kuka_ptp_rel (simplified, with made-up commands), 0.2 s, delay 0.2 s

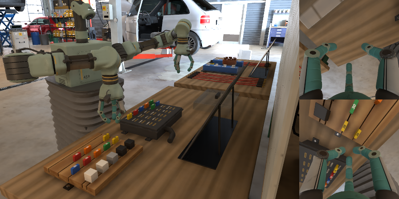R joints 101 37 -93 109 -116 109 23, 466 -155 956, 0 1 -100, -97 -24 0, 22, tips 0 -19 147, 17 10 146, -17 10 146. L joints 131 78 -109 112 -125 136 -92, 360 441 1041, 0 0 -100, 24 -97 0, 71, tips 0 43 146, 37 -22 146, -37 -22 146. Torso joints 305. Base. Camera 1135 -645 1334, -65 68 -34, 72 69 -1

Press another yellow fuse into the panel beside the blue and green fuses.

R: PTP_REL {A1 -0.98, A2 0.49, A3 -0.24, A4 0.34, A5 -0.60, A6 -0.83, A7 0.26}
R: GRIP(22.3)
L: GRIP(71.2)
